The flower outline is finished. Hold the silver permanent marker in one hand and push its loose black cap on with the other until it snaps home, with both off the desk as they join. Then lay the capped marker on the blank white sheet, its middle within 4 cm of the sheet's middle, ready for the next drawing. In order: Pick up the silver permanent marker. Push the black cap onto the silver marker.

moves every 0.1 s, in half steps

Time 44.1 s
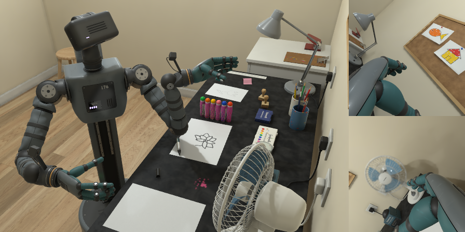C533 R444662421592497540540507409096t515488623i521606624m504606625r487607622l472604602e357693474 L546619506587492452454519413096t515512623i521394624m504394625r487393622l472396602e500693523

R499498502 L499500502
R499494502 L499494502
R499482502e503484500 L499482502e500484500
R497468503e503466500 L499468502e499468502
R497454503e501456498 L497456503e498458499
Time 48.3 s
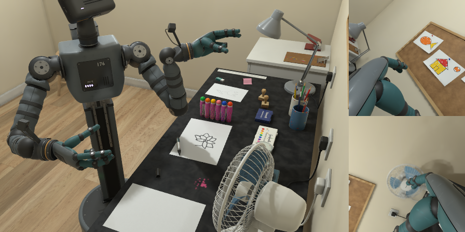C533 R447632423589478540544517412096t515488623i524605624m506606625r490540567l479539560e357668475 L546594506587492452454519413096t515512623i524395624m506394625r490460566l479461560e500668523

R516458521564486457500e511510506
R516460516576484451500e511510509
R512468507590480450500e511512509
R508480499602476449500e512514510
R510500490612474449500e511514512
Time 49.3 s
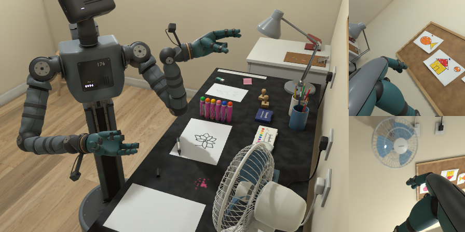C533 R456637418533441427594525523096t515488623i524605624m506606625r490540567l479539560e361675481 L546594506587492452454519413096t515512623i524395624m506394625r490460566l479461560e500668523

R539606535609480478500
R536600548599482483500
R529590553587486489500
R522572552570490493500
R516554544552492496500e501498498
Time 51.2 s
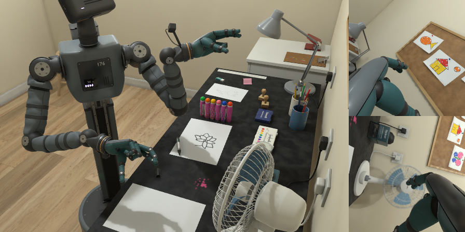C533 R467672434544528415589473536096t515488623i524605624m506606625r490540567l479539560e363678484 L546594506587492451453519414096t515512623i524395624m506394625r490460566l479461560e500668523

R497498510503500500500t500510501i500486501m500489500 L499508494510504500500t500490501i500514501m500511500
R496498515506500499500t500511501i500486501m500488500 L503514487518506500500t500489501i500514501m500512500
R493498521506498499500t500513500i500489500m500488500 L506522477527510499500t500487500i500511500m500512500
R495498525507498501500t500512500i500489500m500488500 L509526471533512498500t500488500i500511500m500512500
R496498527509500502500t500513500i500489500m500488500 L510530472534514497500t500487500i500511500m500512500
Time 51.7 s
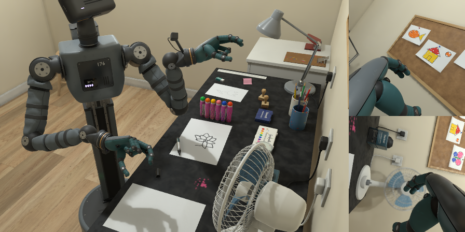C533 R467672439544533417589471536065t515506624i524584626m506588625r490540567l479539560e362679485 L549600500582504443447539425065t515494624i524416626m506412625r490460566l479461560e501671530

R496500527509500502500t500514500i500489500m500488500 L510532472534514497500t500487500i500511500m500512500e509514549
R494500526507500501500t500512500i500495500m500488500 L508534475533514498500t500488500i500505500m500512500e512508549
R495500525508500499500t500504500i500495500m500495500 L506536477533514498500i500505500m500505500
R495500525510498500500t500502500i500497500m500495500 L507536479534514497500t500498500i500503500m500505500
R495500525510498500500m500499500 L507538482534514497500t500502500i500501500m500501500
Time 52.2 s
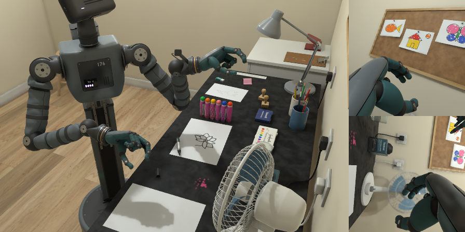C533 R466673447545541420589469534042t515517624i524575626m506575625r490540567l479539560e362681488 L551612492575521437440562449041t515481624i524425626m506425625r490460566l479461560e503675544

R495500525509500502500t501514498i499493499m500492498r500501498l500500499 L506538487532516495500t500494499i499505499m500505499r500499499l500500499
R497500523509500502500t500502500i500499500m500499500r500500499l501500500 L505538488532516495500t500499500i500501500m500501500r500499500l500499500
R497500523508498499500 L504540493532514495500t500494499i500504499m500503499
R497502523510498500500l500500501 L502540494532516495500t500501500i500499500m500499500r500500501l500500501e506490562
R495504522509500502500 L501540496531516494500i500499500e506486565
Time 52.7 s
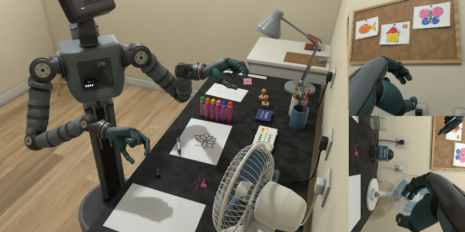C533 R466673453545548425589467531038t515520624i524573626m506573625r490540566l479539560e363682490 L553624489566538435438576481035t515478624i523428625m506428625r490459566l478461560e504674560

R495502522507500501500 L498540499532516493500t500502501
R496502520509500502500 L496540502532518493500
R496502520510500500500 L495538503531518494500
R498504519510498500500 L493536505531518494500
R498504519507498501500 L491536508529518493500
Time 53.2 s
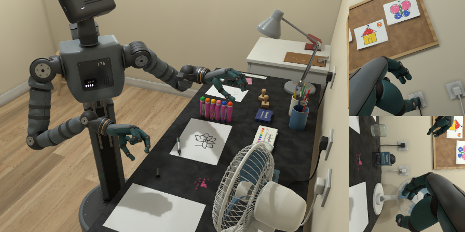C533 R466675458545555429589465529039t515520624i524573626m506574625r490540566l478539560e363683492 L552636490558553439443581515038t515480625i524427625m506427625r490460566l478461560e504669577

R498504519507500501500 L490536510530518491500
R498504519510500500500 L488534511530520491500
R498504519510498500500 L485532511529520493500
R497506516509498502500 L483532512528520492500
R497506516509500502500 L480532512528520492500
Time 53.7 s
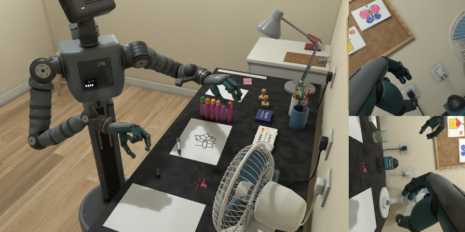C533 R466676463545560434589464527039t515520624i524573626m506574625r490540566l478539560e364684493 L549645492553564444454577545038t515480625i524427625m506427625r490460566l478461560e503661591

R497504516510500500500 L480530512528520492500
R499504514508500499500 L477530512528522492500e501448537
R499506514507500501500 L477530512528522492500e500450534
R499508514509498502500 L475528511528522492500e498468522
R497508513509498502500 L475526511528524492500e496480515
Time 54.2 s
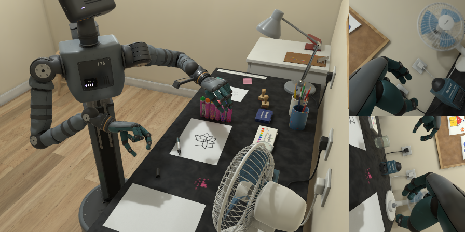C533 R466679468545567440589462524039t515520624i524573626m506574625r490540566l478539560e365685495 L542655496547575453475562574038t515480625i524427625m506427625r490460566l478461560e502650600

R498508512509500502500 L473526511526524490500e495484512
R500508513510500500500 L471528513526524490500e495484512
R498506512510500500500 L470526511525524492500e498486509
R498508512507498501500 L471526510525524492500e502488504
R500508510507498501500 L471528510525526492500e501494506
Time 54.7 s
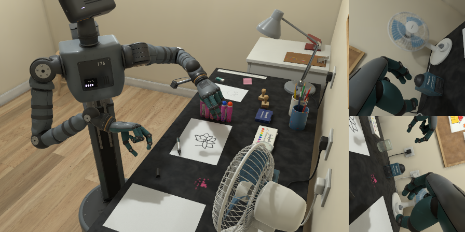C533 R466681471544572447590461522039t515520624i524573626m506574625r490540566l478539560e365685496 L535663499544581462499543590038t515480625i524427625m506427625r490460566l478461560e501646603

R500510510510500500500 L470526511523528491500e499500502
R500508510510500500500 L470524511523528491500e500506497
R500508510509500502500 L470524511523526491500e501512493
R499510507509500502500 L470526511522528492500e502516488
R499512507508498499500 L468526510522528492500e504518485
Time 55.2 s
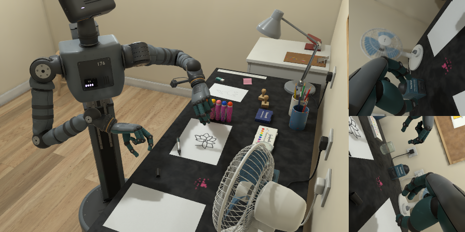C533 R467684473543577453590461518039t515520624i524573626m506574625r490540566l478539560e366686497 L528670502542585468524524594038t515480625i524427625m506427625r490460566l478461560e501648603

R499510507508498499500 L470526511522528492500e504520485
R501510506509500502500 L470526511522530492500e504520485
R502510507509500502500 L471526513521530494500e507512485
R502512507510498500500 L471526513521530494500e509510486
R501512506510498500500 L470524511519530492500e512502489
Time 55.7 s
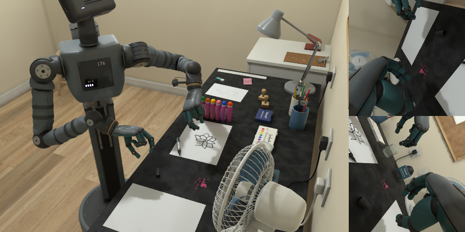C533 R468688475543581461590460516039t515520624i524573626m506574625r490540566l478539560e366686497 L519679506540588474554500584038t515480625i524427625m506427625r490460566l478461560e502653599

R500512503507500501500 L470524511518530494500
R500512503507500501500 L470526514517530496500
R502512504510500500500 L470524514517532496500
R502512504510500500500 L469524513517532496500
R502512504507498501500 L469524513517532496500e513500487
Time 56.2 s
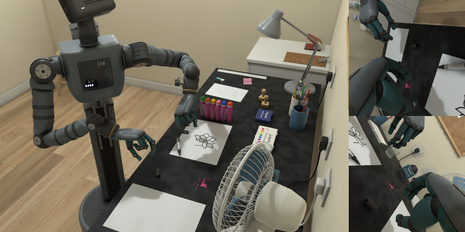C533 R469692476543585468590459512039t515520624i524573626m506574625r490540566l478539560e367686497 L511686509538590477576484563038t515480625i524427625m506427625r490460566l478461560e506649597

R502512501507498501500 L467524515514534496500e509506486
R500514500509500502500 L467522515513534497500
R502514501510500500500 L469522516514532499500
R503516500510500500500 L469522516513534497500
R503516500510498500500 L466522516511534499500
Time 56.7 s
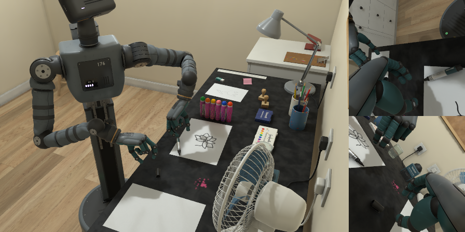C533 R470696476542588476591459509039t515520624i524573626m506574625r490540566l478539560e367686497 L503693514532592477592476532038t515480625i524427625m506427625r490460566l478461560e509647594

R503514500507498501500 L467520515510532500500
R501512498507500501500 L473518514507530501500
R501510498 L478514511506524502500
R500506500503500500500 L484510507504516501500
R499504502 L489504504503510500500
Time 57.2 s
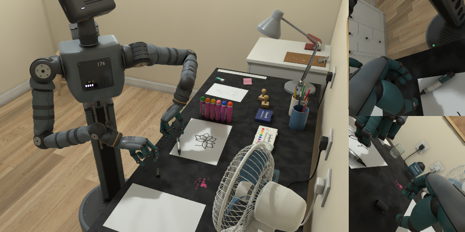C533 R471699476542589481591459508039t515520624i524573626m506574625r490540566l478539560e368686496 L497697516527593476596475509038t515480625i524427625m506427625r490460566l478461560e513644591

L492500504
L496500502500502500500
hold
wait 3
L496498502
hold
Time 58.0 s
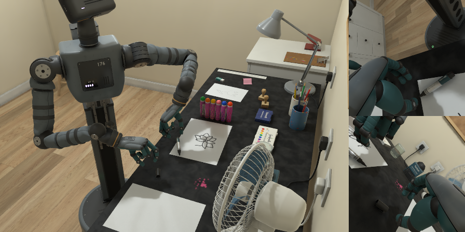C533 R471699476542589481591459508039t515520624i524573626m506574625r490540566l478539560e368686496 L496697516526593476597475508038t515480625i524427625m506427625r490460566l478461560e513644591

hold
L497498500
hold
R500500500502500501500t500503500i500498500m500498500 L499500502t500498500i500502500m500501501
R509508502505500507500t500506499i500497499m500498499l501500499 L503510503502500504500t500495499i500501500m500501500r500500499l501500499
R519518505507498514500t500502500i500498500m500498500l501500500 L508520506506500508500t501488498i500505499m500504499r500500498l501500498
R526526506508498522500 L512528507511500512500t500499500i500501500m500501500r500500499l501500500
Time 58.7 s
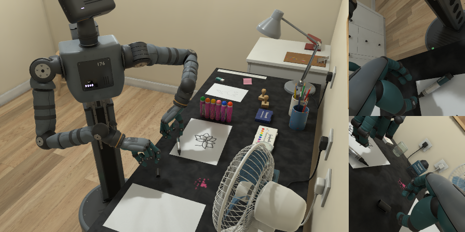C533 R473702477537592484593464507032t515524624i524571625m506572625r490540566l479539559e372685495 L497700517523595478597478507032t515475624i524429625m506428625r490460566l479461559e514643590

R529530503511500527500 L513536506514500514500r500500501
R523530503513500529500 L512538505516500518500r500500501l500500501
R517528504513498529500 L507536504518500520500
R510524500510498526500 L506530502517500517500e531470450
R504518501508500522500 L506522502514498514500t500501500e515498466
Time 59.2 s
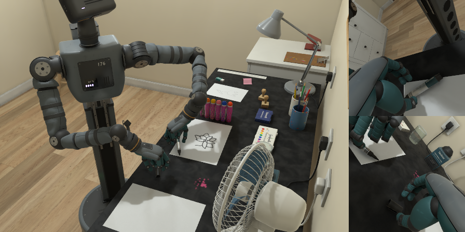C533 R478710477511599495599490506034t515522624i524571626m506571625r490540566l479539560e387681490 L500710518507600494600493505033t515477624i524429625m506428625r490460566l479461560e522637579

R503516503508500519500 L503520503513498513500e500534482
R502518501505500512500 L497520503508500509500
R500518500503500505500 L496520502
R497516500e502494491 L496516502
R497512500e497492487 L497512503
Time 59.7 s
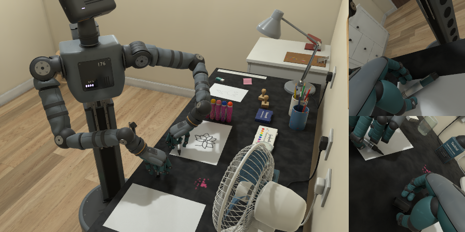C533 R479715478500600500600500505034t515522624i524571626m506571625r490540566l479539560e391679488 L500715519500600500600500505034t515478624i524429625m506428625r490460566l479461560e521644576

R497510500e498494493 L499508502500500500500
R499508502500500500500e501498498 L499506502
hold
hold
R495500503t500501500i500498500m500498500 L497498500t500498500i500501500m500502500
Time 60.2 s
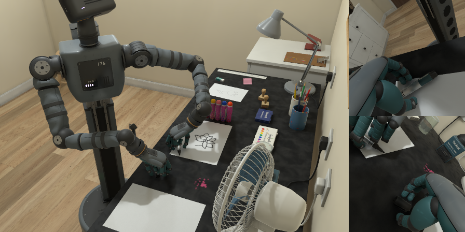C533 R479717478500600500600500506034t515522624i524571626m506571625r490540566l479539560e391678487 L500717519500600500600500505034t515478624i524429625m506428625r490460566l479461560e520645576

R493498505t500504500i500494500m500495500 L497496500t500495500i500504500m500505500
Rt500504500
Rt500505500i500494500m500495500 L497498500t500495500i500504500m500505500
Rt500504500i500494500m500495500 Lt500496500i500504500m500505500
Rt500504500i500494500m500495500 Lt500496500i500504500m500505500
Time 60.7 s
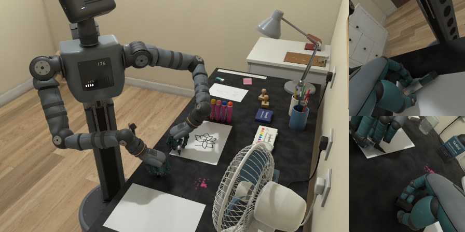C533 R478717478500600500600500506023t515527624i524564626m506566625r490540566l479539560e390679487 L500717518500600500600500505023t515472624i524433625m506434625r490460566l479461560e520645576

Rt500504500i500494500m500495500 Lt500496500i500505500m500505500
Rt500504500i500494500m500495500 Lt500496500i500505500m500505500
Rt500502500i500494500m500495500 Lt500496500i500505500m500505500
Rt500504499i499497499m500498499 Lt499500500i500505500m500503500
Rt501515496i498493497m500495497r500501498l500501498 Lt500495499i500502500m500502499
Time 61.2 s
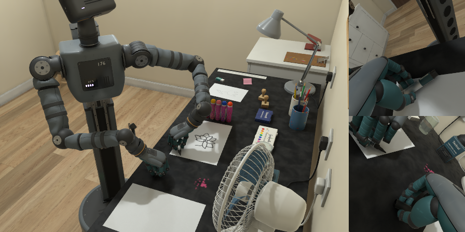C533 R478717478500600500600500506014t515529625i524557626m506559626r490540566l479539560e390679487 L500717518500600500600500505013t515469625i524440626m506441626r490460566l479461560e520645576

Rt502525491i497490495m500491495r500500497l500500497 Lt501485495i499505498m500506497r500500498l500500498
Rt503527490i498488495m500490495 Lt503477491i498508496m500509495r500500497l502503498
Rt503527490i498486495m499488495r500500497l501500497 Lt502478492l501501496
Rt503525491r500500497 Lt502480493m499510495l501500496
Rl501501498 Lt501481493i499510496l500499497
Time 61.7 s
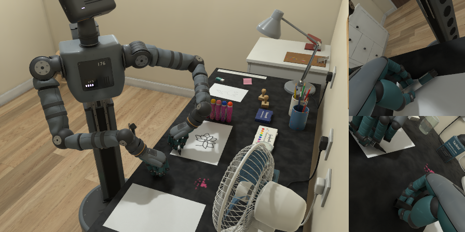C533 R478717478500600500600500506011t515531624i525557626m506559625r490540561l479539556e390679487 L500717518500600500600500505010t516466624i523440625m506441625r490460563l480462556e520645576

Rt503526490r500500497l500500498 Li499510497
hold
Rr500501497l500500498 Li498509497
hold
hold
Rt504526490i496486494r499501499l500501499
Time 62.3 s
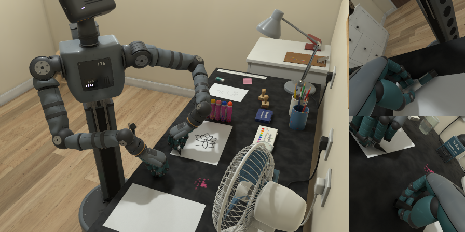C533 R478717478500600500600500506011t515531624i525557626m506559625r490541558l479540553e390679487 L500717518500600500600500505010t515466624i523440625m506441625r490460563l479462555e520645576

hold
hold
Rm500489495r500501499l501498502
hold
Rt503526490
Rl502499501
